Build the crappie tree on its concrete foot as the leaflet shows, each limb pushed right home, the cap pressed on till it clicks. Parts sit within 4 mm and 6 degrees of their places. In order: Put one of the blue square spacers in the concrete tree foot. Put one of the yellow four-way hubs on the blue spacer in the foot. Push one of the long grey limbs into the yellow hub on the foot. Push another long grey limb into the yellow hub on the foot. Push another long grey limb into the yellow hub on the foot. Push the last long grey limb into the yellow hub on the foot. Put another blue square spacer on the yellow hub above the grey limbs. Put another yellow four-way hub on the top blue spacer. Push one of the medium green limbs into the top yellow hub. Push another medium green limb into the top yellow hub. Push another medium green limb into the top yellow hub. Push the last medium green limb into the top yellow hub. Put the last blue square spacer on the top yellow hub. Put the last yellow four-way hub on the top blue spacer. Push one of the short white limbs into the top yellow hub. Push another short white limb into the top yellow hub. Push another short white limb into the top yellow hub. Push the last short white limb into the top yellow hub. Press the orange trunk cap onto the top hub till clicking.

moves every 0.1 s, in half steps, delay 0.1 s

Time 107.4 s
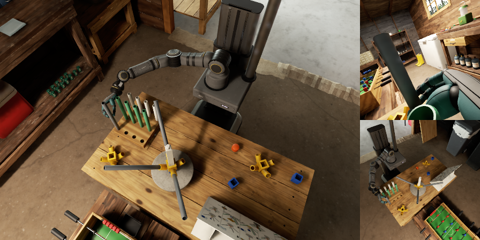C560 R401753405525539411404500473017t510526606i519556606m503556607e483742491

Rt504522494i499485495m500488497
Rt504525493i498485494m500487495
Ri498485494m501487494
hold
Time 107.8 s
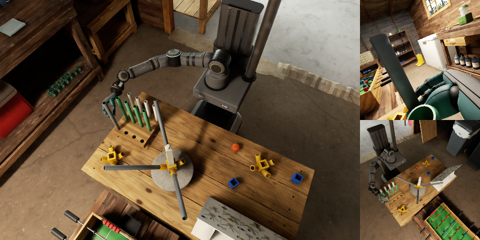C560 R401753405525539411404500473015t510524607i518552605m502552607e484742491

Rt503526492
hold
hold
R499482497
R499464497
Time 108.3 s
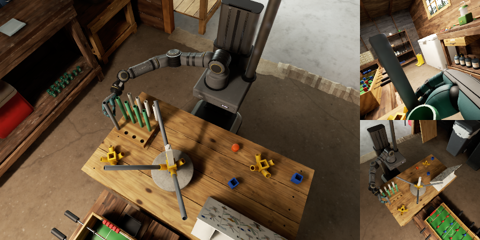C560 R401753405525539411404500473015t510524607i517551605m503551606e484742491

R501446498
R501440498
R501444498
R501454498
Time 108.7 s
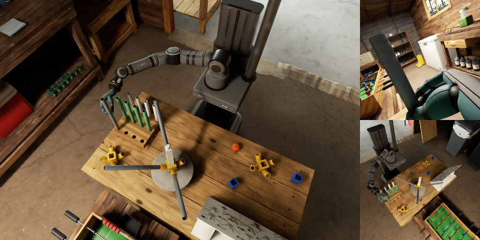C560 R401744404525539412404500473015t510524607i517551605m503551606e483738491

R501472498
R500486500
hold
hold
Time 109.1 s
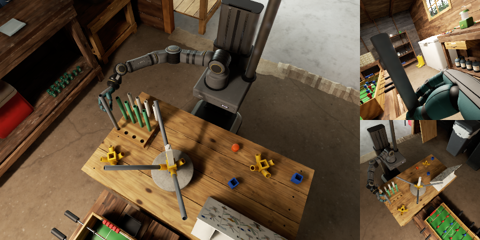C560 R401739404525539411404500473015t510524607i517551605m503551606e483735491

hold
R521484487502496505500
R542466475502492510500
R565448461502486516500
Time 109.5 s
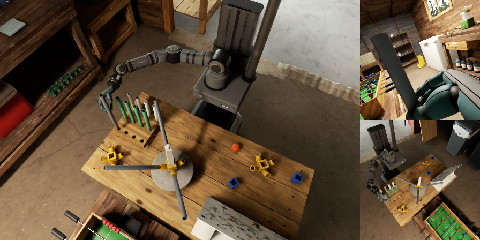C560 R403738403526540412404499471015t510524607i517551605m503551606e483735491

R581440455502484520500
R594434449504480521500
R600434450506478522500
R603436449506478522500
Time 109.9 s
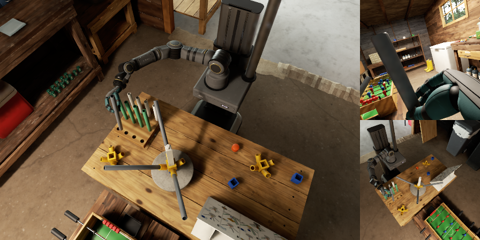C560 R418727395529545416408488462015t510524607i517551605m503551606e484731496

R605440450506476522500
R609444450506476520500e507460505
R610446452506474520500e506456501
R612452453506474520500e503458493
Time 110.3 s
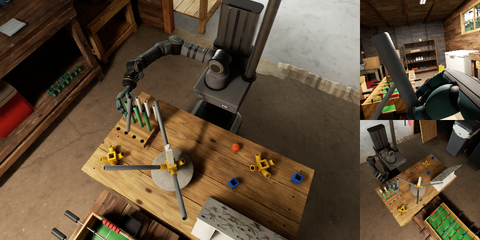C560 R437717386534553422417478449015t510524607i517551605m503551606e485724498

R614458454508474521500
R619464454508472521500
R620470456508472521500
R621476457511470520500
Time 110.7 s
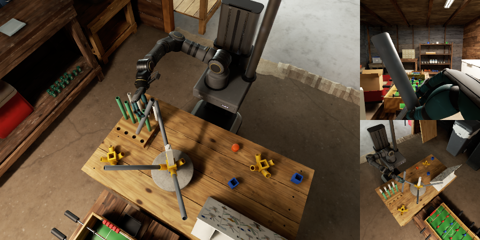C560 R455711379538560430428472436015t510524607i517551605m503551606e486716497

R621484457511470520500
R623492458510470522500e502462470
R623502458510470522500
R624510460512470523500
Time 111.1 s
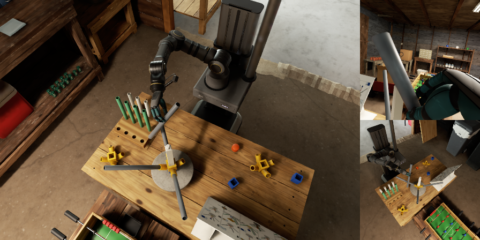C560 R480708371541571443448468421015t510524607i517551605m503551606e486711492

R623518462512470523500
R621528463511470525500
R619538463511470525500e507468449
R616548464511470525500
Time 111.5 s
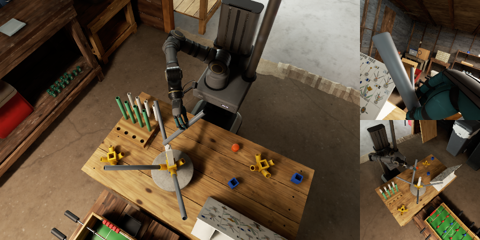C560 R502712364539581457468468411015t510524607i517551605m503551606e487705485

R611554466511472525500
R605560470509474524500
R595562472509476524500
R578556477506480520500
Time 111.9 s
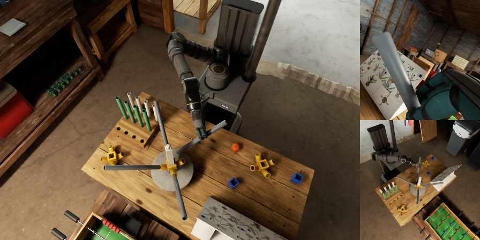C560 R520721358534588468486470405015t510524607i517551605m503551606e488699474

R556544481504484515500
R533528490503490508500
hold
hold
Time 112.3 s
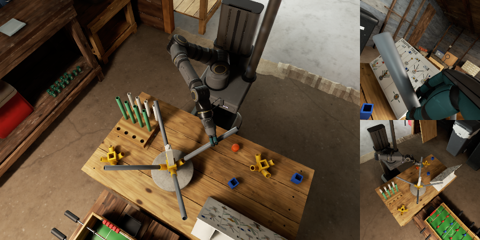C560 R531730355528593475500474404015t510524607i517551605m503551606e490697466

hold
R493502497
R485508494501500498500
R484510493
R485508494499500497500
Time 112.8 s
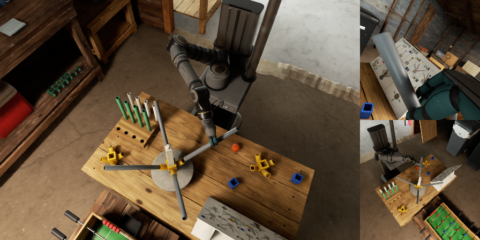C560 R531731355528593475500474403015t510524607i517551605m503551606e490698466

R488506497
R490506498
R490508498
R490508498
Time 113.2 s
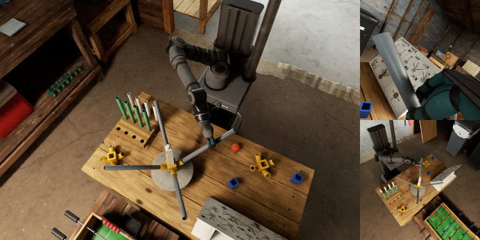C560 R528732354529592474500473404015t510524607i517551605m503551606e488700466

hold
hold
hold
hold
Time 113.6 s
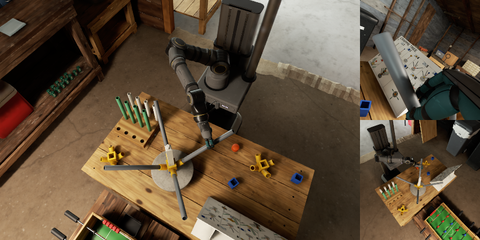C560 R527734353529592474500473404015t510524607i517551605m503551606e488700466

R492506499
R485514495e496506498
R479518493e495508498
R479518493e495510498
R480518496e495512498
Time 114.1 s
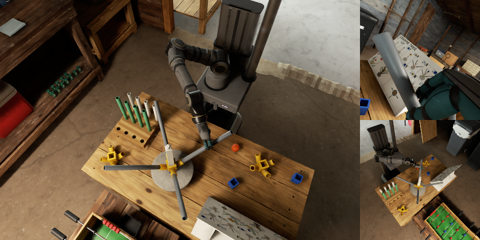C560 R525736353529592474500473404015t510524607i517551605m503551606e487701465

R482514496e495512498
R484512497e496510498
R488508497
hold
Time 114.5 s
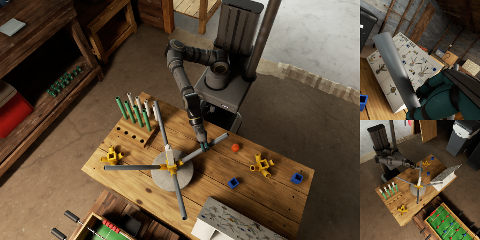C560 R522739352529592474500473404015t510524607i517551605m503551606e486703465

R496502498
hold
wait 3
Rt497487499i500508500m500510500
Ri499507500m500508499
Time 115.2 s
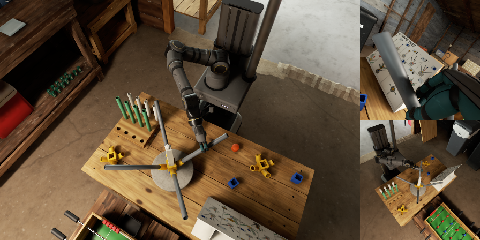C560 R521739352529592474500473404015t511523607i517551605m503551606e486704465

Rt498487498i498507499
Rt498486497i499509499m500510499
Rt499496498i501508500m500507500
Rt499502499m500505500
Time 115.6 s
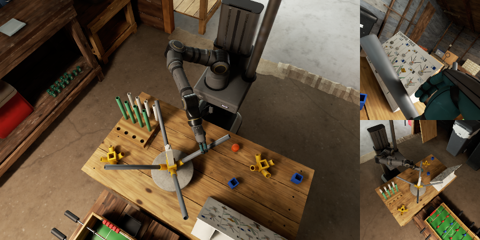C560 R521739352529592474500473404040t508508605i516561604m503562605e486704465

Rt500506500i501502501
Rt500506500
hold
hold
hold
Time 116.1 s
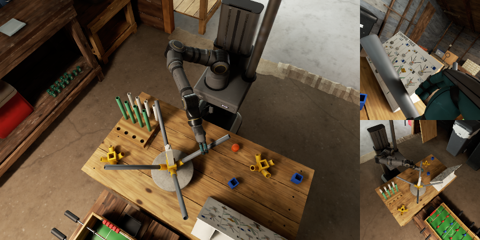C560 R521739352529592474500473404038t508514604i517564605m503565605e486704465

Rt500501500 E508503
E532510
E566520
E597530
E613535
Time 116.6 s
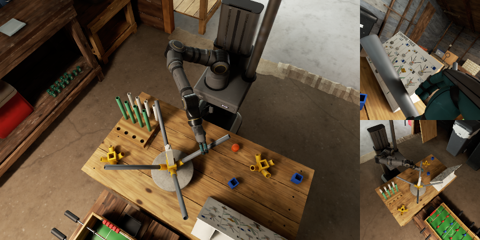C560 R521739352529592474500473404037t508515604i517564605m503565605e486704465

E611535
E589528
E555517
hold
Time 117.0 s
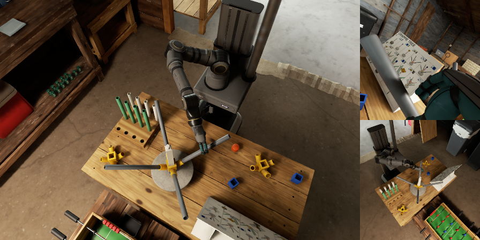C560 R521739352529592474500473404037t508515604i517564605m503565605e486704465

hold
hold
hold
hold
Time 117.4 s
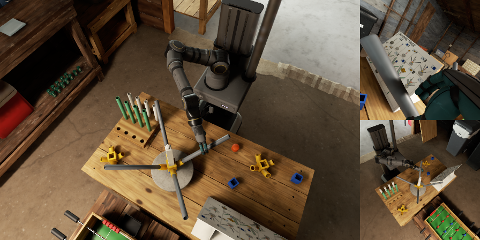C560 R521739352529592474500473404037t508515604i517564605m503565605e486704465

hold
R492476506t505496500i500504500m500503500
R486454512502500499500t505490500i500509500m500509500
R493432517505502497500t504489500i500511500m500510500
R509422518511506492500
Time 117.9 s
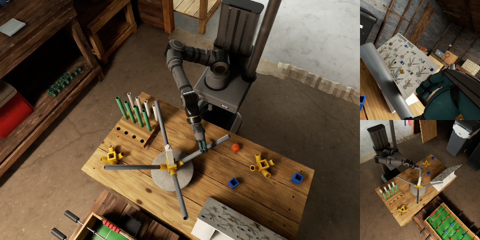C560 R520734353529592475500474403048t512509604i517570605m503570605e486704466

R538416516517512486500
R564416513521516484500
R591428505523518483500e550430475
R608448499520520482500e557430467
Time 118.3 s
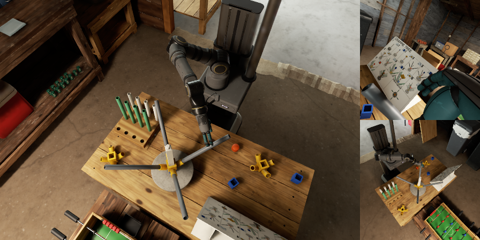C560 R527720356535592482491484402059t513503604i517576605m503575605e490697465

R617476489517520484500e560436463
R620500483513518486500e562444460
R620520479508516489500
R617534476506516490500
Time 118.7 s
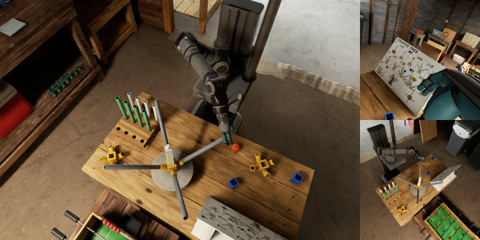C560 R549716354542590487478496403059t513503604i517576605m503575605e500686459

R612546476502516492500
R609554475502514492500
R605560475499512494500
R603566476499512494500
